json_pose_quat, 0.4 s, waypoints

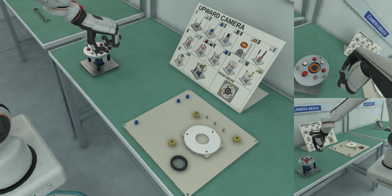R 586 246 132, 9 -4 -100, 96 -28 10, 0, tips 24 49 155, 26 79 157, 9 62 98, -14 58 87, -31 57 78. Camera 101 -565 720, 48 56 -68, 76 -65 0
{"arm": {"position": [0.586, 0.246, 0.132], "rotation": [0.043, 0.799, 0.600, 0.022], "gripper": 0.000, "thumb": [0.024, 0.049, 0.155], "index": [0.026, 0.079, 0.157], "middle": [0.009, 0.062, 0.098], "ring": [-0.014, 0.058, 0.087], "little": [-0.031, 0.057, 0.078]}}

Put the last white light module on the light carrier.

{"arm": {"position": [0.566, 0.325, 0.139], "rotation": [0.034, 0.745, 0.666, 0.030], "thumb": [0.025, 0.053, 0.153], "index": [0.026, 0.076, 0.156], "middle": [0.009, 0.062, 0.097], "ring": [-0.014, 0.059, 0.086], "little": [-0.030, 0.057, 0.079]}}
